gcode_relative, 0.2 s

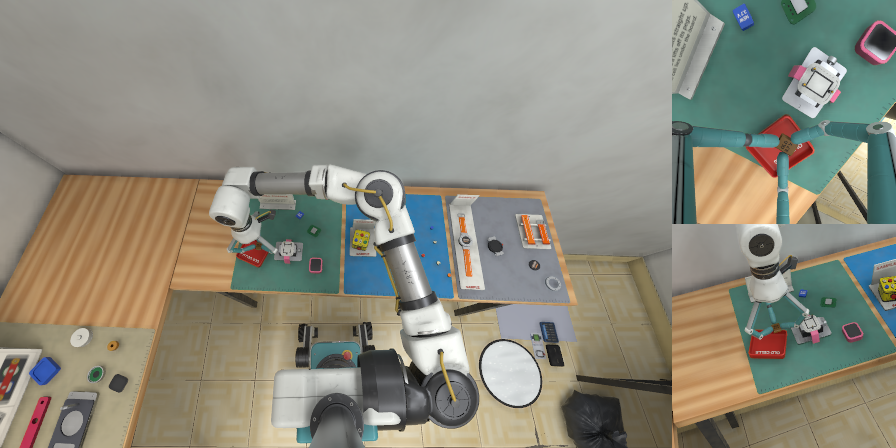R 441 241 33, 0 0 -100, -100 4 0, 19, tips 0 -14 166, 16 8 167, -15 7 167. Camera 134 -3 915, 40 -1 -92, -3 -100 0

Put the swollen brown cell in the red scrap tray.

G91 G1 X1.5 Y15.0 Z-12.1 A0.0 B0.0 C0.3 S15.7
M100 (index) 1.0 1.1 0.5
